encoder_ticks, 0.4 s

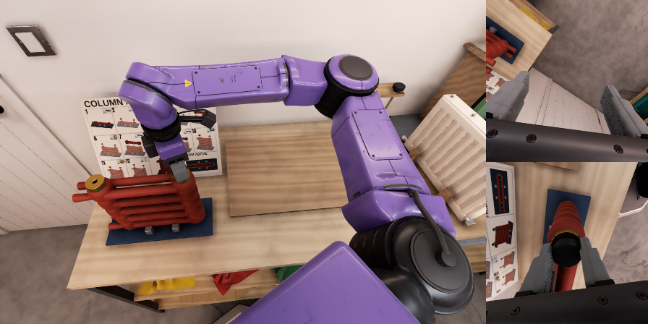R joints 103 35 88 105 64 114 129, 460 -87 271, 0 0 -100, -99 12 0, 35. L joints 169 1 -19 86 33 -100 12, 469 371 460, 0 0 -100, 0 100 0, 94. Torso joints 836. Base. Head -33 52. Camera 114 -42 695, 52 -34 -79, -54 -84 0
3218,2449,3053,3243,2776,3344,3519,35,3975,2065,1833,3032,2421,912,2180,94,836,0,0,2048,1673,2636

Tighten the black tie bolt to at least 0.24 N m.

3191,2447,3084,3241,2745,3373,3852,26,3975,2066,1832,3032,2420,913,2179,94,836,0,0,2048,1675,2636
